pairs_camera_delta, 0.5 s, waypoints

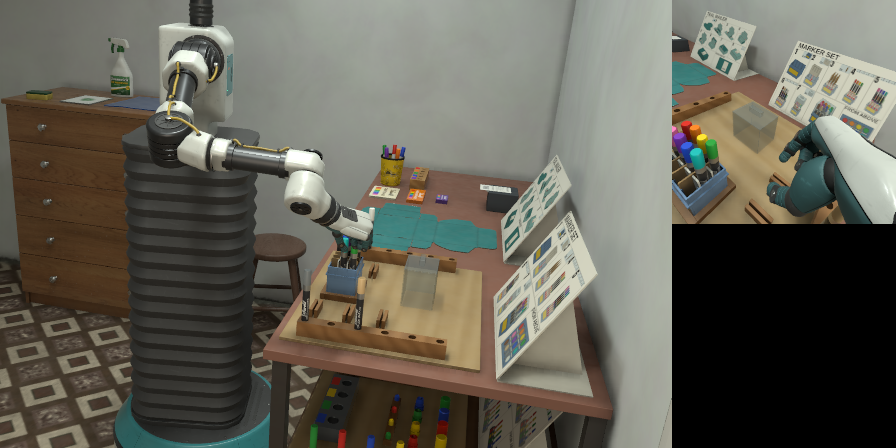R 41 49 1509, 2 68 73, 99 -12 8, 16, tips 15 25 124, 15 68 126, 6 43 73, -10 40 66, -22 39 59. Base. Camera 731, 7 -94 -32

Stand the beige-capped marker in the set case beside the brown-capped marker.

position x=+12 y=+43 z=-91 rotation rx=-0.6 ry=+17.0 rz=+4.5 grip=-1 thumb thumb_x=+0 thumb_y=+1 thumb_z=+0 index index_x=+0 index_y=+0 index_z=+0 middle middle_x=+0 middle_y=+0 middle_z=+0 ring ring_x=+0 ring_y=+0 ring_z=+0 little little_x=+0 little_y=+0 little_z=+0 | base forward=+0 left=+0 turn_left=+0.0
